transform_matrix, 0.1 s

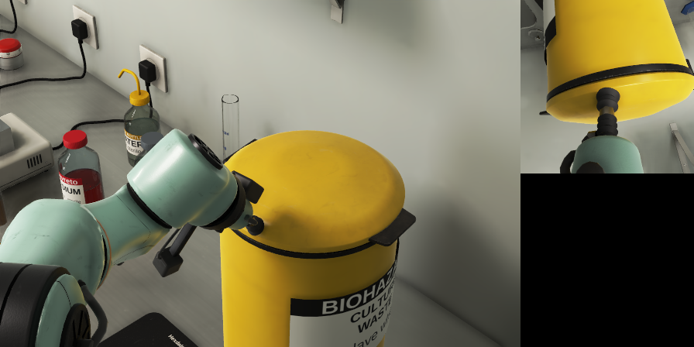R 771 245 364, 64 10 -76, -14 99 1, 0. Camera 224 -354 1053, 54 59 -60, 74 -68 0
matrix: -0.755 -0.144 0.639 0.771 -0.106 0.990 0.098 0.245 -0.647 0.006 -0.763 0.364; gripper: 0.000

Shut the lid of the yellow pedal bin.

matrix: -0.756 -0.142 0.639 0.772 -0.107 0.990 0.093 0.244 -0.646 0.002 -0.764 0.366; gripper: 0.040
